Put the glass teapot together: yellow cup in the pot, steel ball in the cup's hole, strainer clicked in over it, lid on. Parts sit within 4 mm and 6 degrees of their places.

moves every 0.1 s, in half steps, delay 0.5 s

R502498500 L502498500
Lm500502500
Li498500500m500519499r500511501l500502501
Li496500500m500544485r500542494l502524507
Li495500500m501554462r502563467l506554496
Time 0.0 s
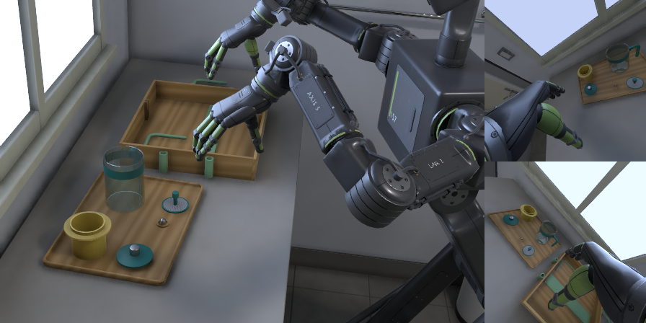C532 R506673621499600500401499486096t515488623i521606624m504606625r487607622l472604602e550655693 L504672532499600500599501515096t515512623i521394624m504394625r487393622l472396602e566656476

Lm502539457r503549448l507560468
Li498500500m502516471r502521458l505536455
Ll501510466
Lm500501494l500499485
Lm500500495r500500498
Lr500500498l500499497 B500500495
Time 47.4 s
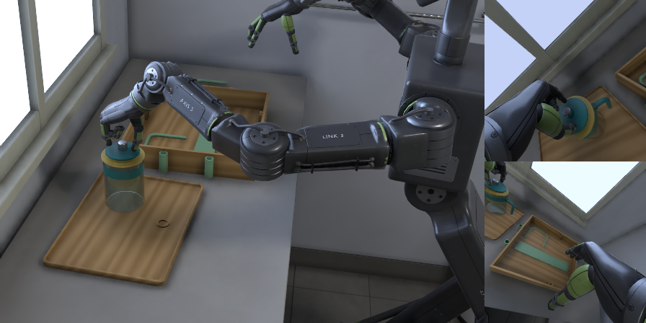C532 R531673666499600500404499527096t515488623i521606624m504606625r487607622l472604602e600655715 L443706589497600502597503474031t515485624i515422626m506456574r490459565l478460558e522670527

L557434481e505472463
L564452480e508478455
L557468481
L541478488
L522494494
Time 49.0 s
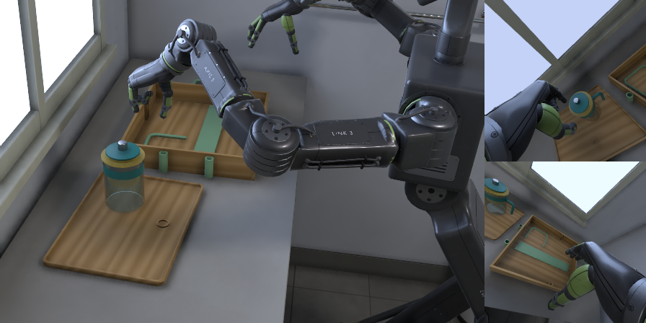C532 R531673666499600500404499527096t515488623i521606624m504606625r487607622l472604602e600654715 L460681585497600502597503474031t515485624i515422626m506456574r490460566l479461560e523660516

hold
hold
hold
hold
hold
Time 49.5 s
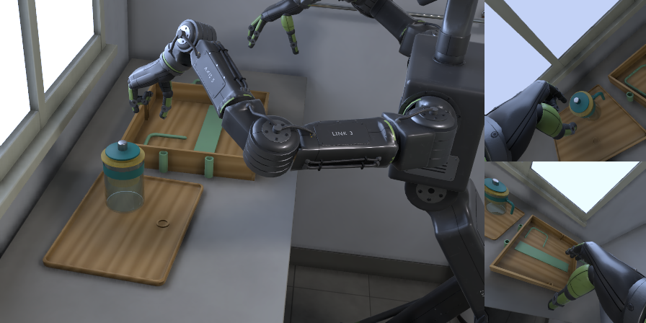C532 R531673666499600500404499527096t515488623i521606624m504606625r487607622l472604602e600654715 L460681584497600502597503474031t515485624i515422626m506456574r490460566l479461560e524660515

hold
hold
hold
hold
hold
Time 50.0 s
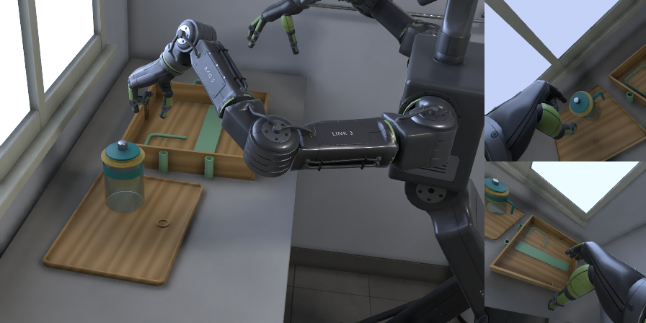C532 R531673666499600500404499527096t515488623i521606624m504606625r487607622l472604602e600654715 L460681584497600502597503474031t515485624i515422626m506456574r490460566l479461560e524660515

done
